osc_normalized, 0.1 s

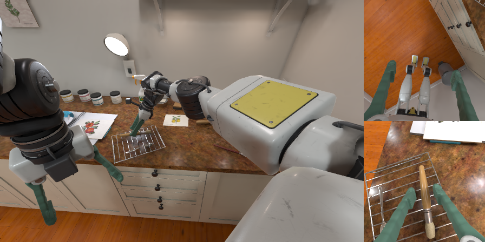R 816 -267 54, 26 49 -84, 89 -46 1, 40. L 434 -9 263, 0 0 -100, 0 -100 0, 124. Camera 167 -57 596, 60 -52 -60, -66 -75 0

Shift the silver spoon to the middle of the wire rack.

[-0.042, 0.014, 0.052, -0.003, 0.001, 0.010, 0.35, 0.000, 0.000, 0.000, 0.000, 0.000, 0.000, -1.00]
